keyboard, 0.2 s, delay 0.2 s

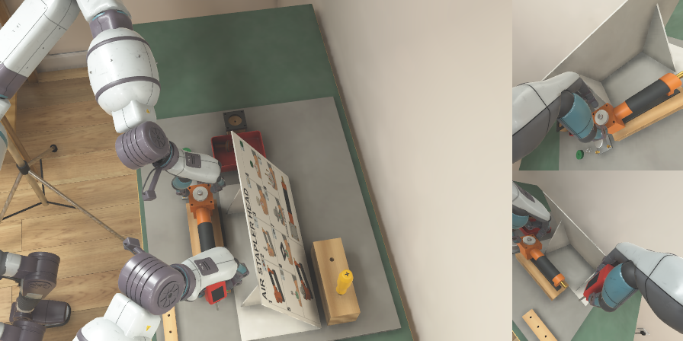R -65 1195 421, 0 100 1, 87 -1 50, 35, tips 22 29 153, 29 84 155, 6 84 154. L -111 1299 694, -6 99 9, -98 -4 -18, 30, tips 21 -23 153, 22 -93 155, 8 -54 93. Base. Camera 1465, 2 87 50, 100 -2 0

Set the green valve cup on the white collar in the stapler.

R> x15 L> a9 r5 w31 k1 l1 x9 thumb 0 -2 0 index 0 1 0
